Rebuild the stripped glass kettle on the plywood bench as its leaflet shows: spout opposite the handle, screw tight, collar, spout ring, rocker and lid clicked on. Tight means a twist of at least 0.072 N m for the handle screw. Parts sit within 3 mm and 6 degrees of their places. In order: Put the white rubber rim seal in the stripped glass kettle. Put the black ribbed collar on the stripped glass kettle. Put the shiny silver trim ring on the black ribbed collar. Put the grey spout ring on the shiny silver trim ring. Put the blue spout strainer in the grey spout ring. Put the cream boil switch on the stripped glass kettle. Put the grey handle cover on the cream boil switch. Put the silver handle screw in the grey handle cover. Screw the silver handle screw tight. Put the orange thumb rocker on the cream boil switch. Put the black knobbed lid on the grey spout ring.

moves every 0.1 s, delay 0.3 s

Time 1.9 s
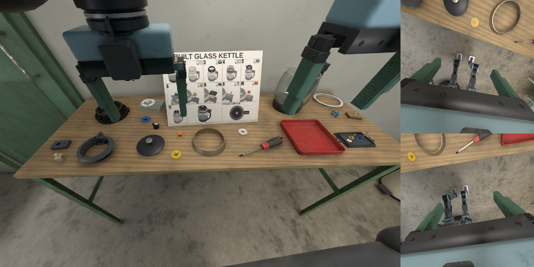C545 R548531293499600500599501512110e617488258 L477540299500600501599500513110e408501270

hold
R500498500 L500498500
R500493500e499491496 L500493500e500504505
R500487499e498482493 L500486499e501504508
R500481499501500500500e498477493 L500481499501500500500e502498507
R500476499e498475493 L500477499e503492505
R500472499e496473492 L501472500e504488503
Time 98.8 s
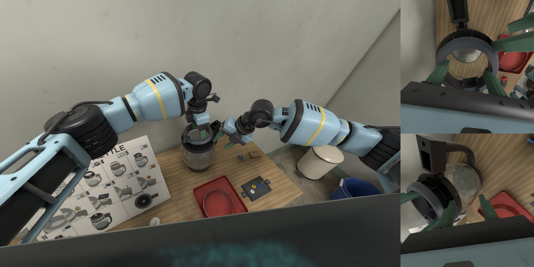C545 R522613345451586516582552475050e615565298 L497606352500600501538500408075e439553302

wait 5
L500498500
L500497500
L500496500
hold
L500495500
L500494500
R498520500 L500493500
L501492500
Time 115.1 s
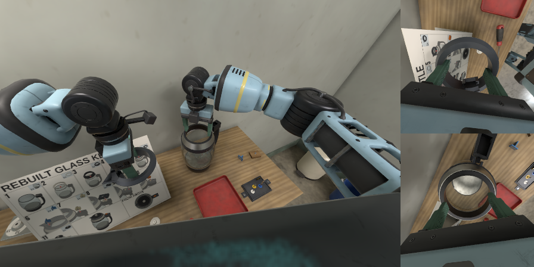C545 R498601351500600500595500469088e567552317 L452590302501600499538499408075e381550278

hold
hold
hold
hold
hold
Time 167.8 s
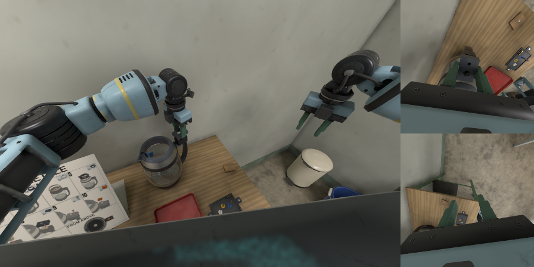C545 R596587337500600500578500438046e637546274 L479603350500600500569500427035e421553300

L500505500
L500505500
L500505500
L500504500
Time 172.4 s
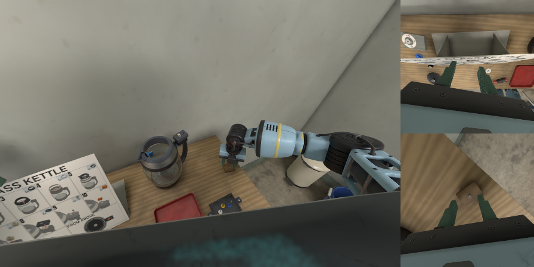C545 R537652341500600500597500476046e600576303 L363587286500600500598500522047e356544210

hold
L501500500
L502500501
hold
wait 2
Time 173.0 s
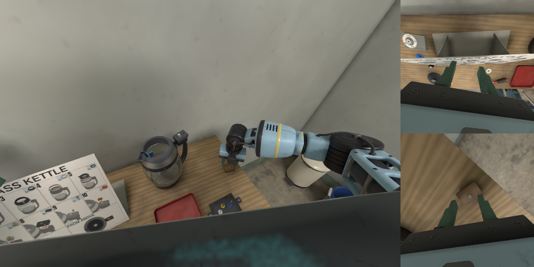C545 R537652341500600500597500476046e600576303 L363587286500600500598500522047e356544210

R501501500500499500476
R502503501
R503504501
R503504501
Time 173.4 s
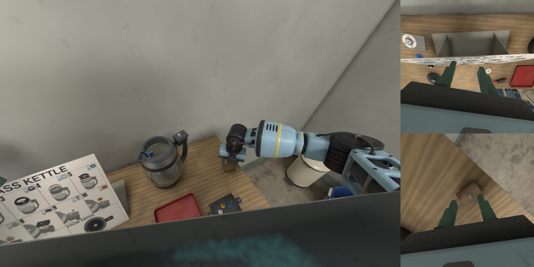C545 R537652341500600500597500477040e600576303 L364587286500600500598500521047e356544210

R503503501
R503503501500500499500
R502504501
R501505501
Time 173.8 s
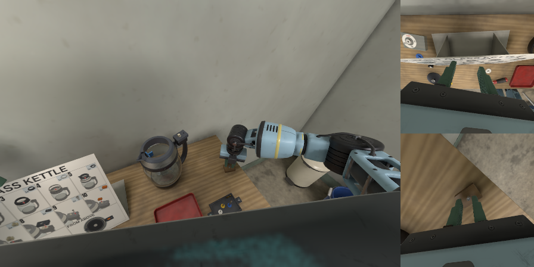C545 R538653341500600500597500477022e601576303 L364587286500600500598500522047e356544210

R500506500
R500506500
R500506500
R500506500
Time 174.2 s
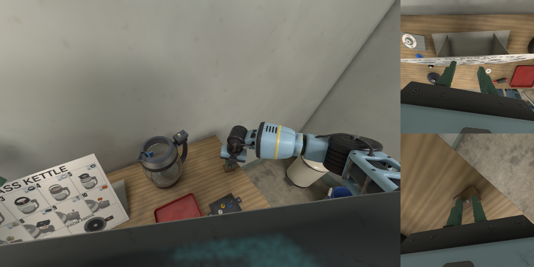C545 R539655342501600500597499477022e600577303 L364587286500600500598500522047e356544210

R500506500
R500500500
hold
hold
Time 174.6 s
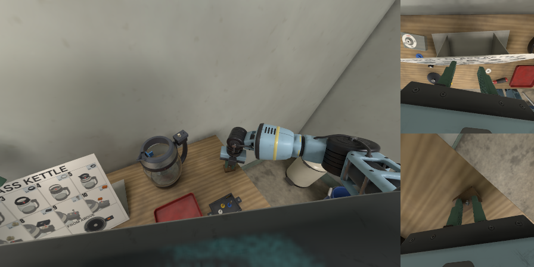C545 R538657342500600500597500477022e600578303 L364587286500600500598500522047e356544211

hold
hold
hold
R500498500
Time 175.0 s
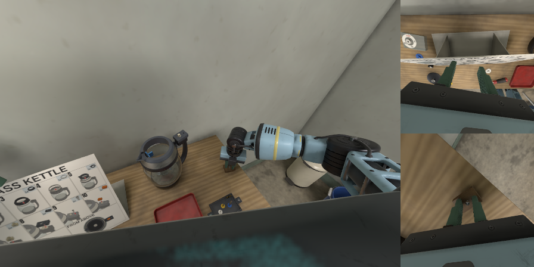C545 R538657342500600500597500477022e600577303 L364587286500600500598500522047e356544210

R500495500500500500478
hold
hold
hold
hold
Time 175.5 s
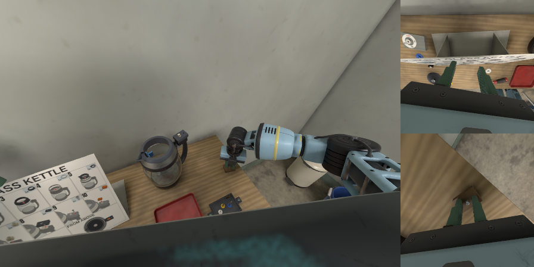C545 R538656342500600500597500477012e600577303 L364587286500600500598500522047e356544210

hold
R500496500
R500492500
R500489500
R500490499
R500493500
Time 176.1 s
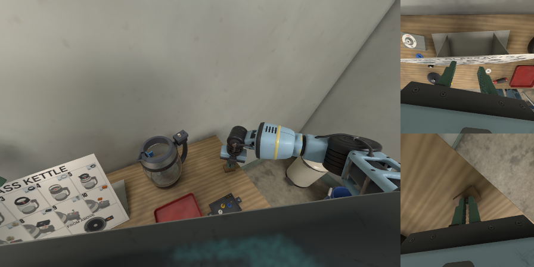C545 R538655342500600500597500477008e600577303 L364587286500600500598500522047e356544210

hold
hold
hold
R495485501
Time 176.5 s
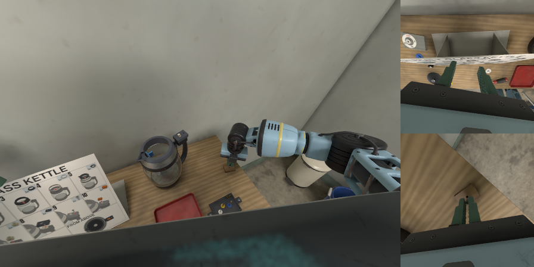C545 R538651342500600500597500477008e601575303 L364587286500600500598500522047e356544210

R488468503
R478455505
R471450505
R465447507500499500500
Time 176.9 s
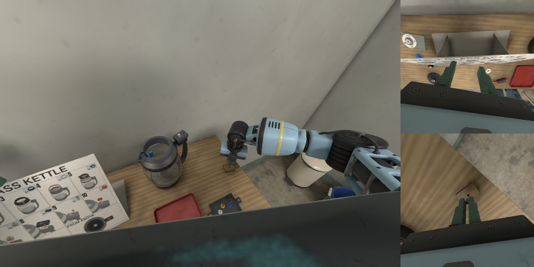C545 R537646342500600500597500477008e601574303 L364587286500600500598500522047e356544210

R462449508
R460452508500499500500
R458454509
R455456509
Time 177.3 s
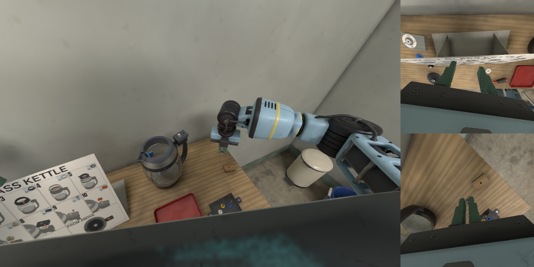C545 R522622345500600500598500478008e591564311 L364587286500600500598500522047e356544210

R452459510500499500500
R449465510
R449472510
R456485508
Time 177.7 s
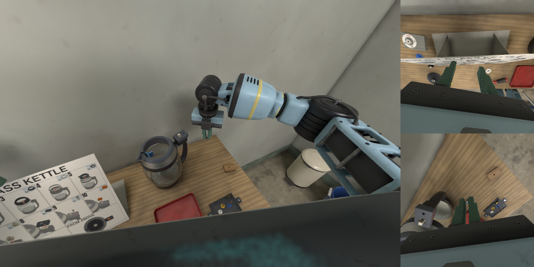C545 R505605348500600500598500479008e578557316 L364587286500600500598500522047e356544210

R466497507
R481508504
R494513502
R500511501
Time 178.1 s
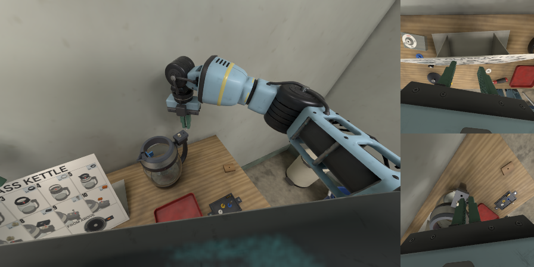C545 R484596352500600499598500479008e552549317 L364588286500600500598500522047e356544211

hold
hold
hold
R501501500
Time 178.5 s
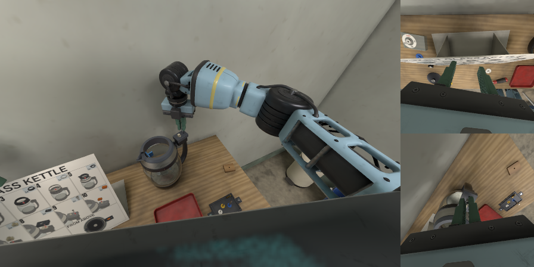C545 R482600353500600500598500479008e549551316 L364587286500600500598500522047e356544210

R502502500
R503504499
R503504499
R502504499
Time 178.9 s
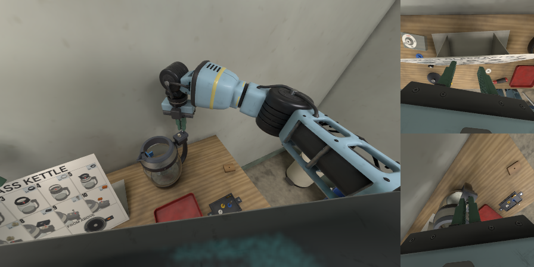C545 R482600353500600500598500479008e550551316 L364587286500600500598500522047e356544210

R500505500
R500505500
R500505500
R500504500
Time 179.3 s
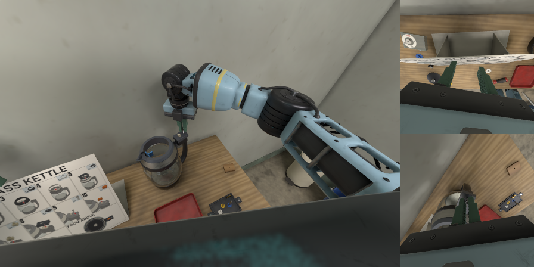C545 R483602352500600500598500479008e551552317 L364587286500600500598500522047e356544210

R500504500
R500504500
R500504500
R500504500
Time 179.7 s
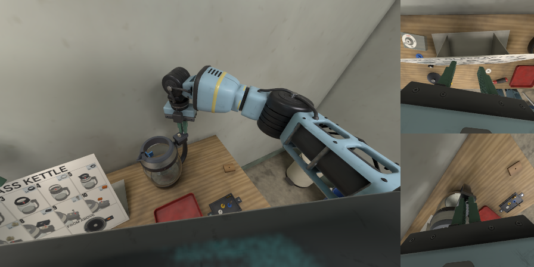C545 R483604352500600500598500479008e551553317 L364587286500600500598500522047e356544210

R500500500
hold
hold
hold
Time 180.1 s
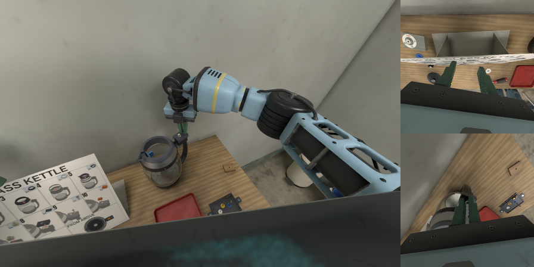C545 R483604353500600500598500479008e551553317 L364587286500600500598500522047e356544211

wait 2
R500500500500515500500
R500500500500532500500
R500500500501545500500
R500500500501552500500
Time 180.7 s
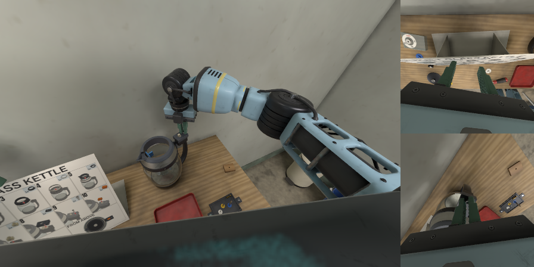C545 R483604352500600500598500479008e551553317 L364587286500600500598500522047e356544210

R500500499500556500500
R500500499501557501500
R500500499501557501500
R500500499501557501500
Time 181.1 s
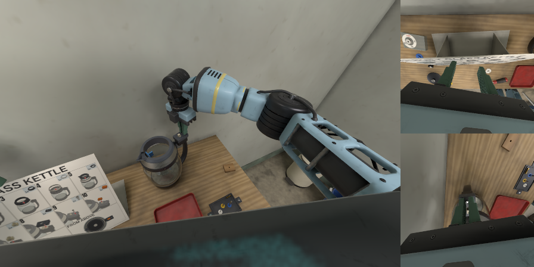C545 R483604352500600500569500427008e551554316 L364587286500600500598500522047e356544210

R500500499500558501500
R499500499500558501500
R499500499500557500500
R499500499501557500500
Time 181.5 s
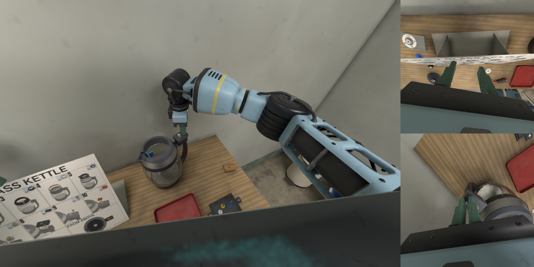C545 R483604352500600500491500400008e551555316 L364587286500600500598500522047e356544210

R499500499501557501500
R499500499500557501500
R499500499500557501500e496508498
R498500500500558500500
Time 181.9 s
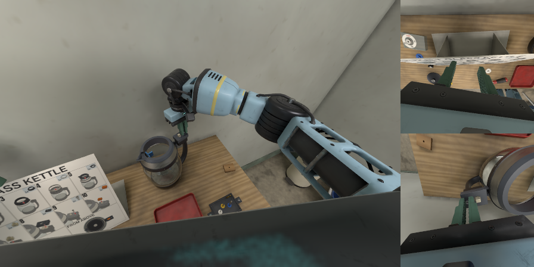C545 R483605352500600500419500441008e551557316 L364587286500600500598500522047e356544210

R498500500500558501500
R499500500501557501500
R499500500501557501500
R499500500500556501500
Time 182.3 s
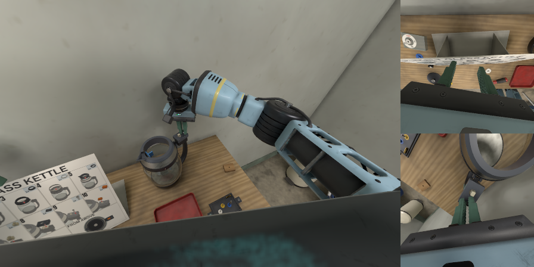C545 R483605352500600500402500522008e550560315 L364587286500600500598500522047e356544211

R499500500500549501500
R499500500500540501500
R499499500500525500500
R499499500500512500510
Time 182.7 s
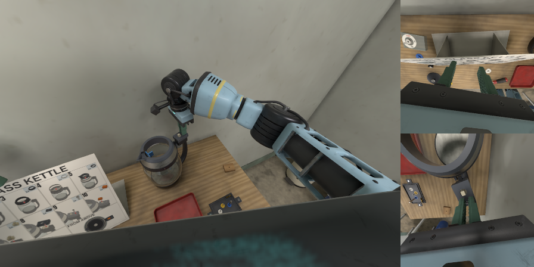C545 R483605352500600500451500587008e549562315 L364588286500600500598500522047e356544211

R499500500500504500507
R500500500
hold
R501499500
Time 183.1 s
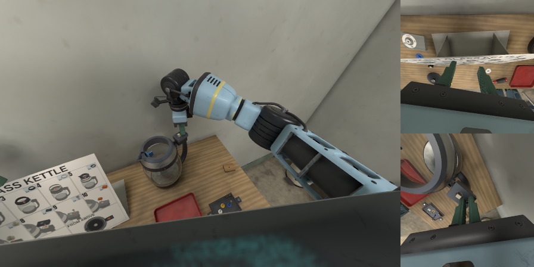C545 R482605352500600500490500599012e548563315 L364588286500600500598500522047e356544211

R501495500500495500500
R500492500500487500500
R501493500500476500500
R502497500500467500500
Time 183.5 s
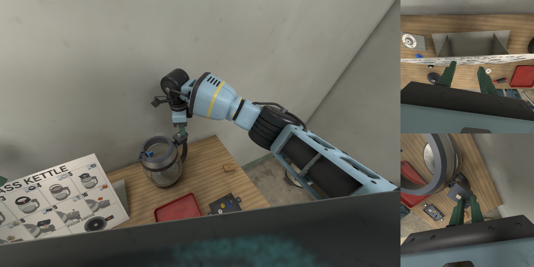C545 R482605352500600500490500600015e548563315 L364588286500600500598500522047e356544211

R501499500500456500500
R500500500499448499500
R500500500499444499500
R500500500500443500500
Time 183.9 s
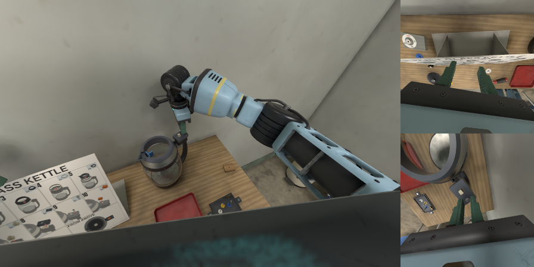C545 R483602352500600500459500591015e549560315 L364588286500600500598500522047e356544211

R500500500500443500500
R500500500500444499500
R500500500499444499500e500499501
R500500500499443500500
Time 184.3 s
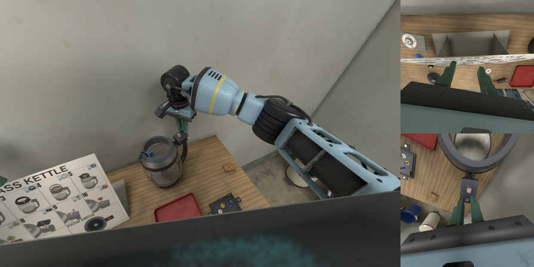C545 R483602352500600500406500534015e550558316 L364588286500600500598500522047e356544211

R500501500499443500500
R501498501500443500500
R500500500500443500500
R500501500500443499500
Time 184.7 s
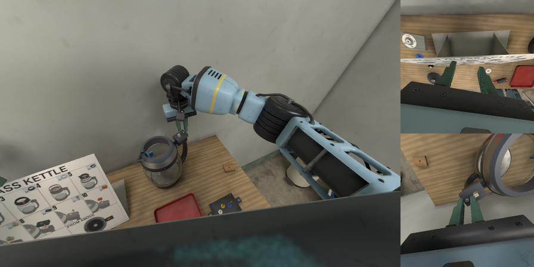C545 R483602352500600500417500444015e551556316 L364587286500600500598500522047e356544210

R500500500500444499500
R500500500499444500500
R500500500499443500500
R500500500499443499500
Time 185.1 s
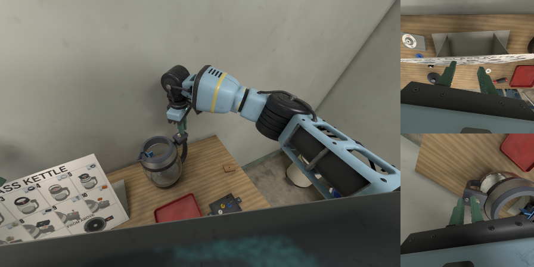C545 R483602352500600500477500403015e551554316 L364587286500600500598500522047e356544210

R500500500499443499500
R500500500500445500500
R500500500500452500500
R500500500499461500500
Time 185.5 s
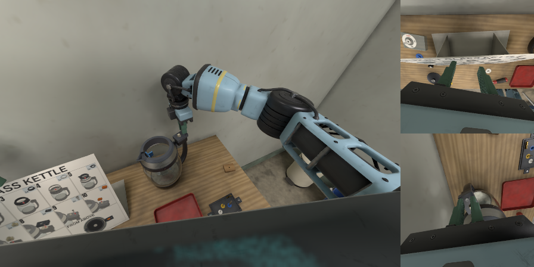C545 R483602352500600500557500418015e551553316 L364587286500600500598500522047e356544210

R500500500499477500500
hold
hold
hold
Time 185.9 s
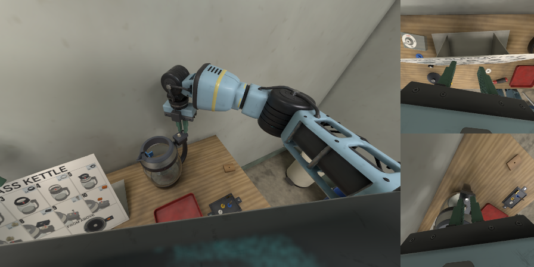C545 R483602352500600500597500475015e551551317 L364587286500600500598500522047e356544210

R499503500
R499506500501500500500
R499507500
R500505500500500500485
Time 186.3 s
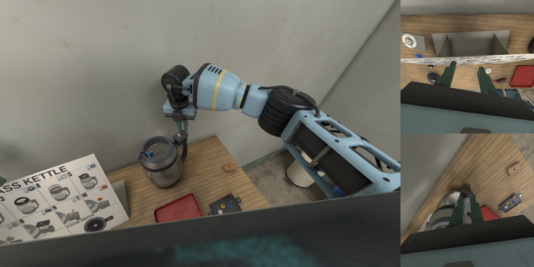C545 R483602352500600500598500481015e551551317 L364587286500600500598500522047e356544210

R500503500
hold
R500501500
R500501500500503500500
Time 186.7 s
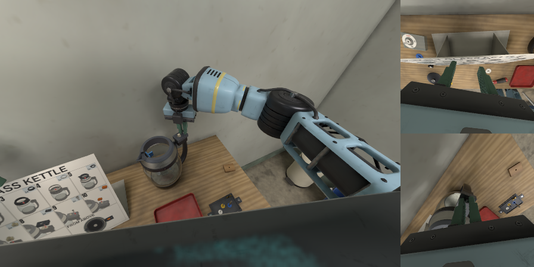C545 R483604352500600500598500481008e551553317 L364587286500600500598500522047e356544210

R500501500500515500500
R500501500500530500500e499505499
R500501500501544500500
R500501500501553500500
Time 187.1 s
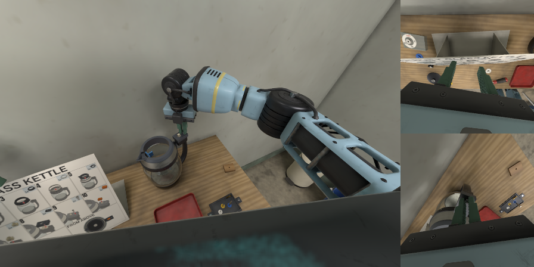C545 R483604352500600500597500477008e551553317 L364587286500600500598500522047e356544210

R500501500501557501500
R500501500501558501500
R500501500500558501500
R500501500500557501500
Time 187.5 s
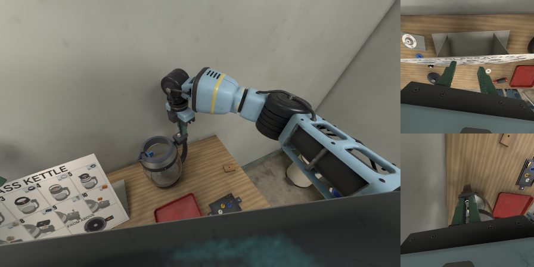C545 R483604352501600500562500422008e551554316 L364587286500600500598500522047e356544210

R500501499501557501500
R500501499501557501500
R500501499500557501500
R500501499500558501500
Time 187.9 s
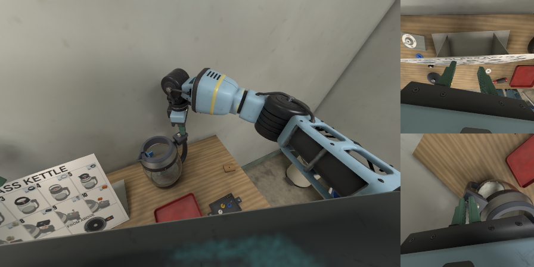C545 R483605352500600500482500402008e550555316 L364587286500600500598500522047e356544211

R500501499500558501500
R500500499500557501500e498508499
R499500499500557500500
R499500499500557501500
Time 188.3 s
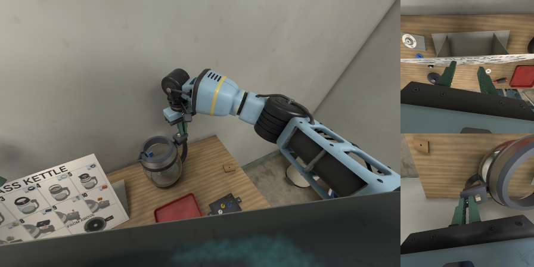C545 R483605352500600501414500449008e550557316 L364587286500600500598500522047e356544210

R499500499501557501500
R499500499501557501500
R499500499500557501500
R498500499500556501500
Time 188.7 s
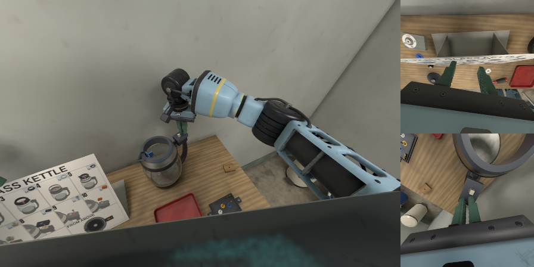C545 R483605352501600501409500540008e550560315 L364587286500600500598500522047e356544210

R498500500500549501500
R498500500501540501500
R499500499501525501500
R499500499500512501510
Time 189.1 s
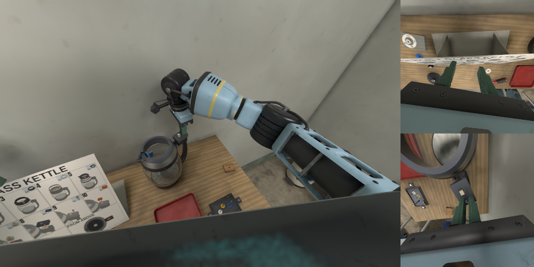C545 R483605352501600500458500591008e549562315 L364587286500600500598500522047e356544210

R499500499500504501507
hold
hold
R500499501500499500500
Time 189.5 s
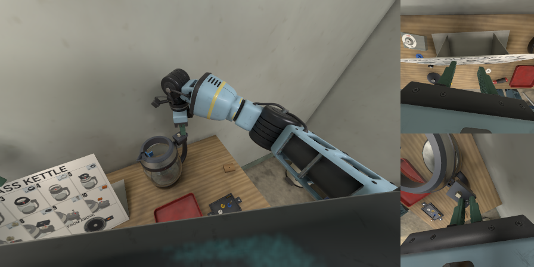C545 R483605352500600500489500599018e549563315 L364587286500600500598500522047e356544210

R500495501500494500500
R500491500500487500500
R500493499499477500500
R500497500499467499500
